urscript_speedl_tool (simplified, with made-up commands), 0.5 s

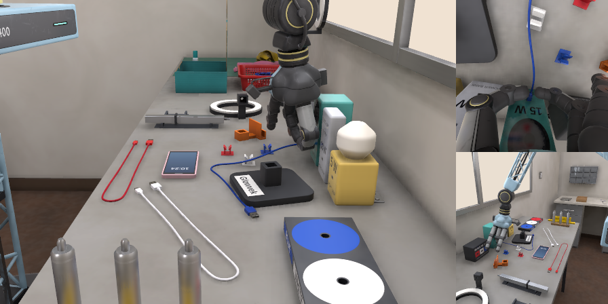R 156 311 906, 15 98 10, -20 -7 98, 8, tips 0 -17 158, 30 115 164, 0 15 160, -30 117 163. Camera 351, 0 34 94, 100 -1 0

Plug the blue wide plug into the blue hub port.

speedl(in_tool([0.011, 0.007, -0.039, 0.01, 0.00, 0.05]), a=5)
rq_move(236)
set_thumb([0.000, -0.004, 0.000])
set_index([0.000, 0.009, -0.006])
set_middle([0.000, 0.005, 0.000])
set_ring([0.000, 0.006, -0.006])
